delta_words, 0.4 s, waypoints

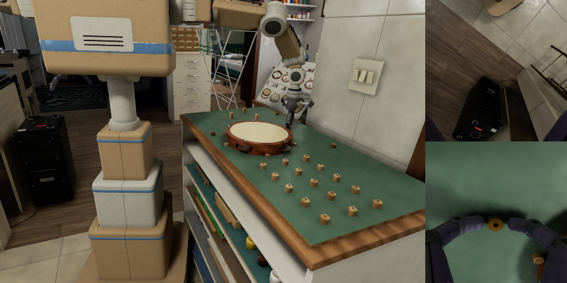R 352 398 1085, -1 100 0, -41 0 -91, 28, tips 0 -23 130, 0 22 130. L -681 285 1274, 0 100 0, -47 0 -88, 126, tips 0 101 126, 0 -101 129. Base. Camera 1290, 1 40 92, 100 -3 0

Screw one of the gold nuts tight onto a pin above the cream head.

R right 0 close 28t500509497i500483495 L right 0t500500500i500500499 B500500500
